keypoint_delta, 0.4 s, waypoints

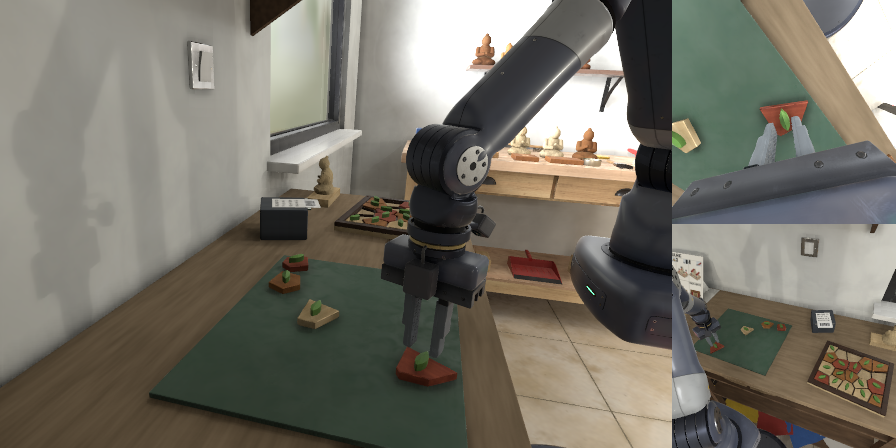R 123 289 451, 0 100 1, 81 0 -58, 24. Base. Camera 344, 2 30 95, 100 -5 0

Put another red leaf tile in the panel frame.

R501518500 B500500500
